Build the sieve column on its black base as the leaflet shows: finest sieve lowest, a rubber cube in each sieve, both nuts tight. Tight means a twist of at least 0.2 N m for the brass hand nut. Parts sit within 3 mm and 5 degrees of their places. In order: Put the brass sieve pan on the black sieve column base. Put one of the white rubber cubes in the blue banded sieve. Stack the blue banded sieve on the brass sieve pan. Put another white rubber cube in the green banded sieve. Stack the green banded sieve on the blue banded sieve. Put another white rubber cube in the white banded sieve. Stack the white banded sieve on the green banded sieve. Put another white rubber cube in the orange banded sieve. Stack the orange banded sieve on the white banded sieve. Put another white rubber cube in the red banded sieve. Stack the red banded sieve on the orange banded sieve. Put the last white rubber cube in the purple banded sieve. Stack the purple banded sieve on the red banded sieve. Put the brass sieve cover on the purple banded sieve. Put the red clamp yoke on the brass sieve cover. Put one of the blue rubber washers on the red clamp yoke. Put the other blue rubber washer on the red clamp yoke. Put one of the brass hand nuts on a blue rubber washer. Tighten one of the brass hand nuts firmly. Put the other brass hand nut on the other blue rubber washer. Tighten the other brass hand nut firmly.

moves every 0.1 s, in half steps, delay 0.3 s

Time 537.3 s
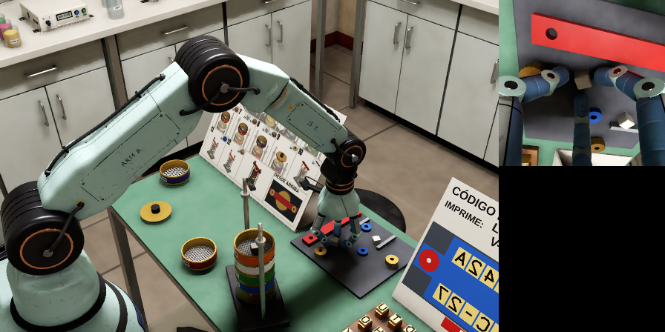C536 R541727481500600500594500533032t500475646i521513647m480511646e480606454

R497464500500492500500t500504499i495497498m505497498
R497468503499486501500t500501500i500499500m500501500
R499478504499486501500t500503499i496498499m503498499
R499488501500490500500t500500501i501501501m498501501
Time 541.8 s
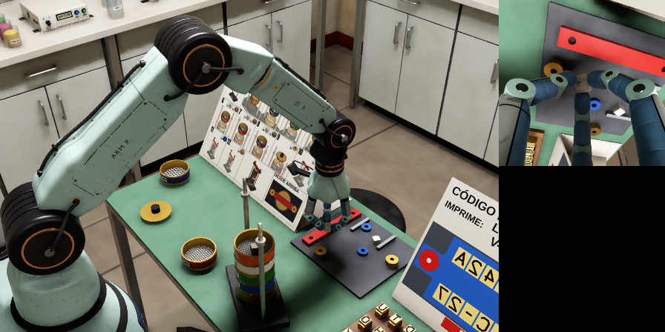C536 R531715482501600500589500545016t500485646i513508646m485509647e471594453

R414496503501464501500
R412502502499466501500
R411506500499466501500
R412508499499466501500
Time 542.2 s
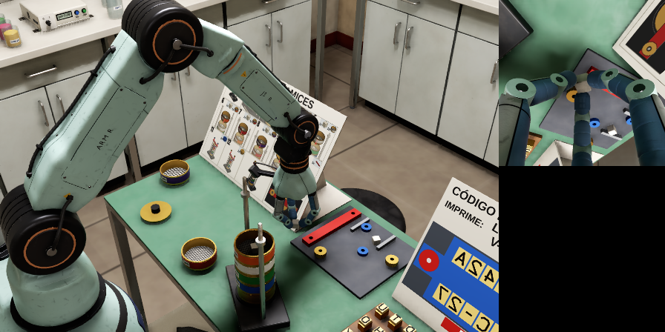C536 R513712482501600500575499566016t500485646i513508646m485509647e461585452

R412508496500464503500
R413506492500464503500m504495497
R413504486499466501500t500505498m505494497
R413502483500466500500t500504498
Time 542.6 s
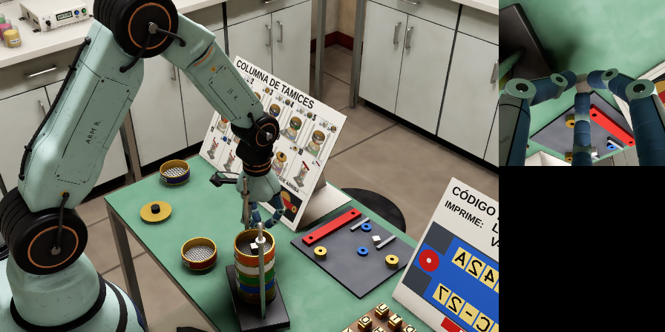C536 R496714482501600500558500582016t500485646i513508646m485509647e454580452

R415502480501466501500i497498499m505496498
R420502479500466503500
R433502482499472501500
R448502486499480501500
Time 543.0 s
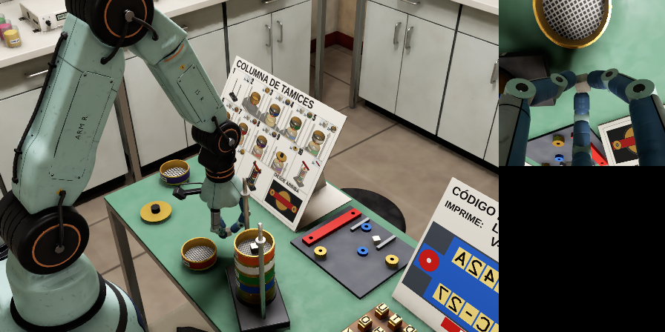C536 R475714478501600500531500595016t500485646i513508646m485508646e443574450

R473500492500488500500
R491500498
R500500500500500503500
hold
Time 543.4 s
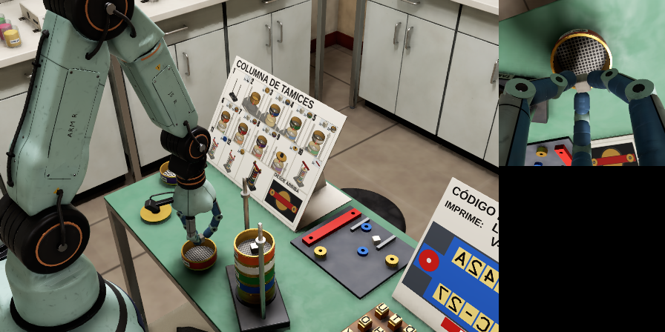C536 R464715475500600500516500599016t500485646i513507647m485509647e439572449

hold
R500522500
R500542497
R501544499
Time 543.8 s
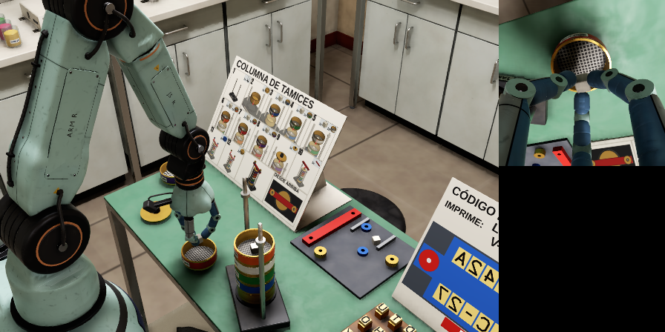C536 R463715474500600500515500599016t500485646i513507647m485509647e439572449

R500534500t500505498i496498498m505495497
R500526500m506495497
R500520500t500504499i497498499m504496498
R500510500t500501499i499499499m501499499
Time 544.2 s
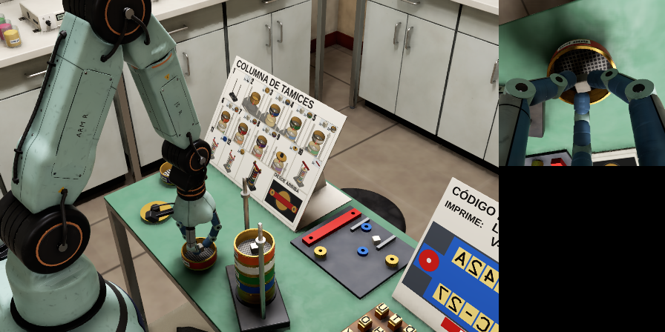C536 R463723474499600500515500599016t500485646i513507647m485509647e445577455

Rt500499500i501501500m499501500
Rt500498500i502501500m498501500
hold
hold
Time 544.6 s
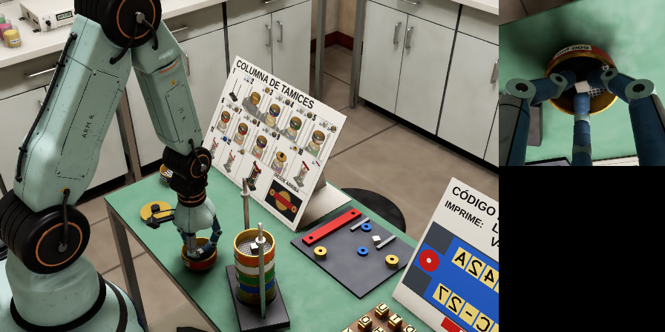C536 R463726474500600500515500599017t500484646i514508646m485509647e447578457

Rt500498499i503502500m497502500
R500490500m496502500
R500478500i504502501
R500472500t500499500i502501500m499500500
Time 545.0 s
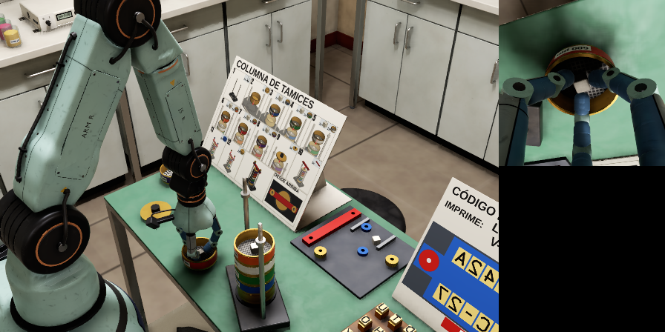C536 R463726474500600500515500599020t500482646i515508646m484509646e447578457

R499474499t500493501i506504500m495503500
R500486500t500481501i516509500m485508500
R500496500t500474501i525515500m476514500
Rt500475500i523513500m478513500
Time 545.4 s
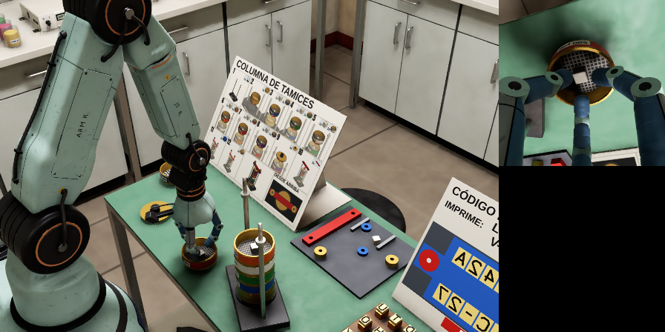C536 R463720474500600500515500599028t500479646i519511646m480511646e443575453

hold
hold
hold
hold
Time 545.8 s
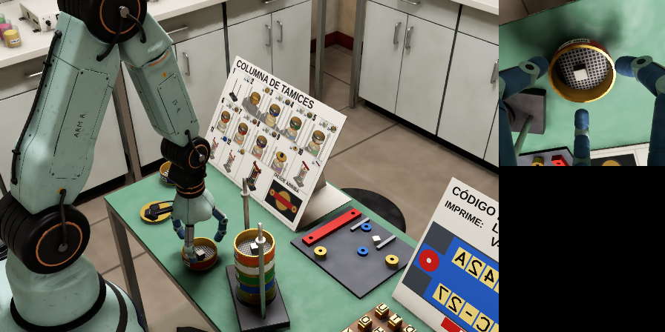C536 R463720474500600500515500599085t500449647i544525647m456525647e442575453

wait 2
R501502501501486499500
R501506501501472499500
R501512501499468499500
R500516500499470499500
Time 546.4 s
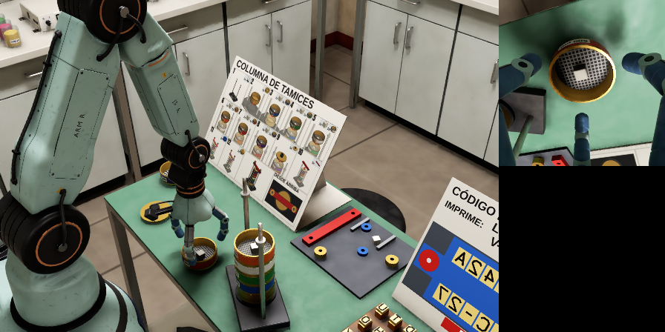C536 R463720474500600500514500599090t500447647i546526647m454526647e443575453

R500524500500480500500
R500530500
R501522501
R501508501500500500500
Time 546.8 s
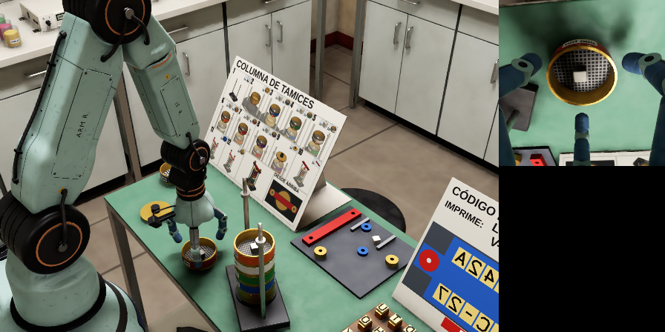C536 R464723474501600500491500600090t500447647i546526647m454527647e445577456

hold
Rt500506500i495497500m505497500
Rt500512500i489494500m510494500
Rt500512500m510494500
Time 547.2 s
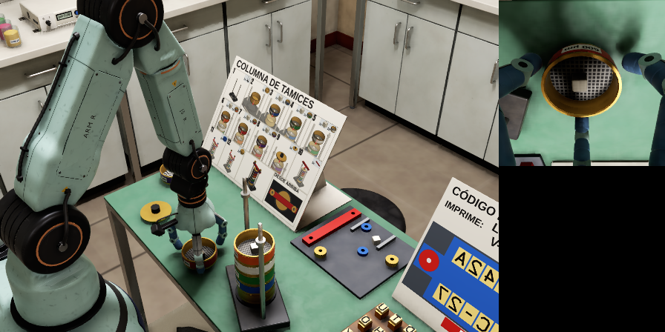C536 R464727474500600500490500599090t500447647i546526647m454527647e447579458

Rt500501500i499500500m501499500
Rt500503499i494496499m506497499
Rt500509498i487492497m513493497
Rt500513497i483490496m517490496
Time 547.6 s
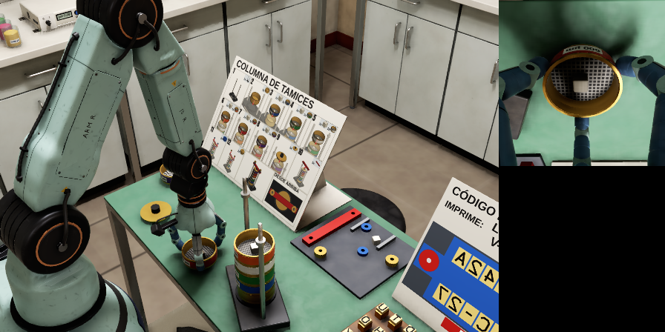C536 R464727474500600500490500600075t500456647i540523647m460523647e447579458

hold
R500496500
R499474499
R500448497
R503426484500504500500
R507416468500510500500
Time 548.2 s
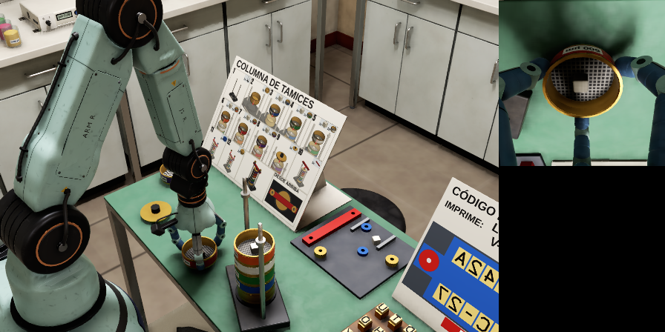C536 R464726474500600500490500600073t500456646i539522646m461522646e447579458

R510416456500514500500
R514420445499518501500
R512424438499520501500
R511426434499520499500
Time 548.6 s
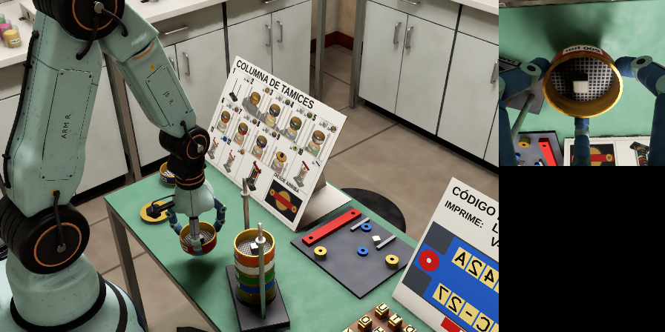C536 R465709470500600501495499600073t500456646i539522646m461522646e436570445

R515430433499520499500
R526434435497520500500
R553446451497520500500
R576460466497520500500
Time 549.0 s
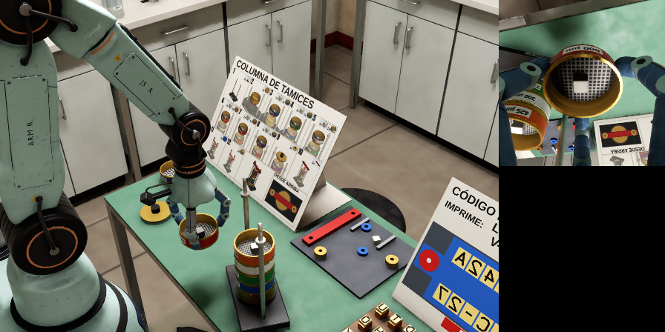C536 R468693457501600501509499600073t500456646i539522646m461522646e421563429

R588478480499518501500
R589490488497516500500
R576498493497514500500
R559502497499510499500
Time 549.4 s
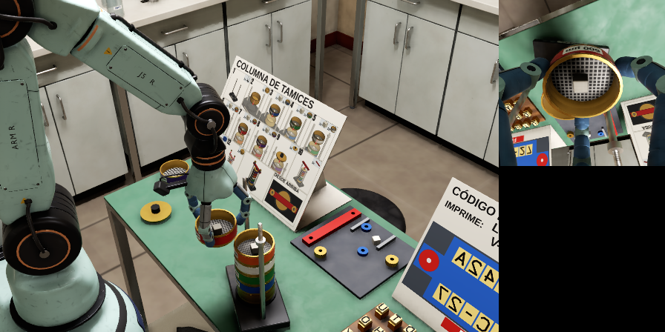C536 R480682447500600501524499597073t500456646i539522646m461522646e415562425

R533504500
R511502499
hold
hold
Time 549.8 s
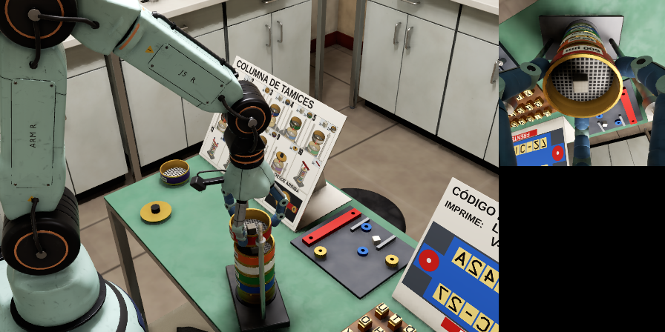C536 R495682446500600500532500595073t500456646i539522646m461522646e429565429

R500516500500502500500
R500532500500504500500
R500532500
R500522500t500509499i488493498m512494498
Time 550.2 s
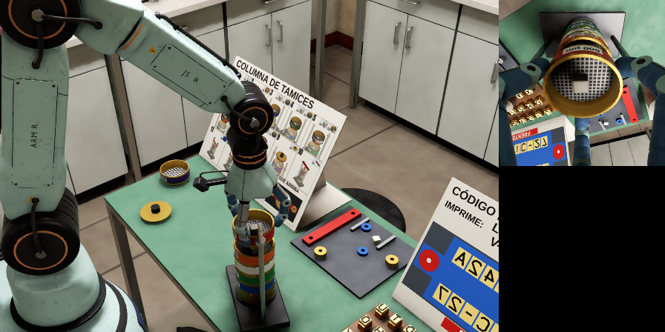C536 R496682446500600500532500595073t500456646i539522646m461522646e429565429

R497512500t500503500i496498500m504498500
Rt500499500i501501500m499500500
Rt500497500i503502500m497501500
Rt500495500i504502500m496502500
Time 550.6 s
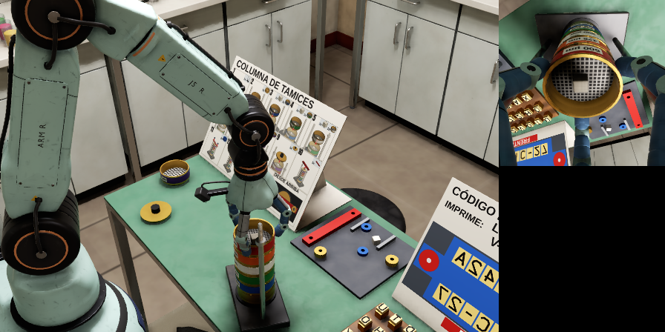C536 R495688446500600500534500594073t500456647i539522646m461523646e433566430

Rt500493500i506503500m495503500
Ri504502500
Ri502501500m498501500
hold
